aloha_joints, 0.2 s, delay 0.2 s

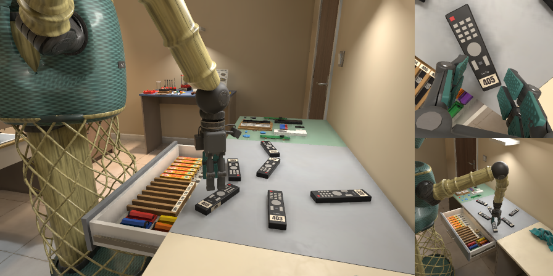R joints 128 42 9 116 -79 -32 33, 607 -389 888, 0 0 -100, 26 -97 0, 57. Torso joints 757. Base. Camera 659 -1016 1214, -10 94 -31, 99 10 -1
[2.236, 0.725, 0.162, 2.028, -1.387, -0.565, 0.576, 0.51, 0.757, 0.000, 0.000, 0.000]

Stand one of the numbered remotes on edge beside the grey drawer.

[2.244, 0.799, 0.154, 2.043, -1.462, -0.598, 0.016, 0.51, 0.757, 0.000, 0.000, 0.000]
